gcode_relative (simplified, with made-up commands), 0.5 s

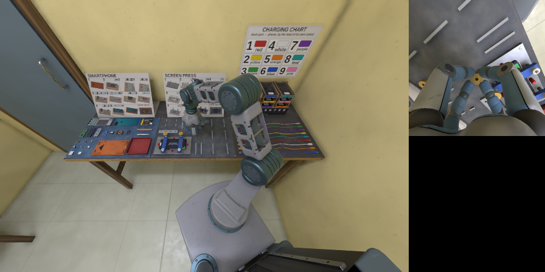R 515 -51 84, 0 0 -100, 30 95 0, 19, tips 0 -18 157, 18 0 157, 0 20 157, -20 0 157. Base. Head -27 52. Camera 7 129 718, 55 -28 -79, -45 -89 0

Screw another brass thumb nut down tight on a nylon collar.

G91 G1 X-25.3 Y50.5 Z-0.6 A-0.2 B-0.2 C49.2 S4.1
